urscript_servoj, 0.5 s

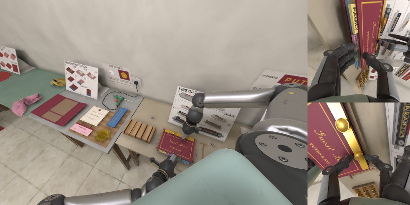R joints 65 78 -94 124 -69 -20 -162, 337 -374 84, 0 -1 -100, 40 -91 1, 29, tips 0 -24 145, 23 103 129, 0 22 147, -23 103 129. L joints 34 12 -113 108 28 -48 -147, 258 -231 67, 37 -72 -58, 26 -52 81, 16, tips 0 18 144, 23 -16 147, 0 -16 147, -23 -16 146. Torso joints 829. Base. Head -26 46. Camera 125 -38 756, 62 -30 -72, -44 -90 0
servoj([1.1407, 1.3655, -1.6443, 2.1636, -1.1959, -0.3512, -2.8221]) # right
rq_move(197) # right
set_thumb([0.000, -0.024, 0.145]) # right
set_index([0.023, 0.103, 0.129]) # right
set_middle([0.000, 0.022, 0.147]) # right
set_ring([-0.023, 0.103, 0.129]) # right
servoj([0.5972, 0.2063, -1.9644, 1.8833, 0.4816, -0.8403, -2.5656]) # left
rq_move(222) # left
set_thumb([0.000, 0.018, 0.144]) # left
set_index([0.023, -0.016, 0.147]) # left
set_middle([0.000, -0.016, 0.147]) # left
set_ring([-0.023, -0.016, 0.146]) # left
set_torso([0.829])
set_base([0.000, 0.000, 0.0000])
set_head([-0.4533, 0.8069])

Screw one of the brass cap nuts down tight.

servoj([1.1341, 1.3654, -1.6386, 2.1547, -1.1961, -0.3385, -2.7373]) # right
rq_move(245) # right
set_thumb([0.000, -0.015, 0.144]) # right
set_index([0.023, 0.102, 0.130]) # right
set_middle([0.000, 0.011, 0.144]) # right
set_ring([-0.023, 0.101, 0.129]) # right
servoj([0.5982, 0.2058, -1.9641, 1.8823, 0.4805, -0.8387, -2.5662]) # left
set_thumb([0.000, 0.019, 0.144]) # left
set_index([0.023, -0.011, 0.145]) # left
set_middle([0.000, -0.017, 0.146]) # left
set_base([0.000, 0.000, 0.0001])
set_head([-0.4516, 0.8077])
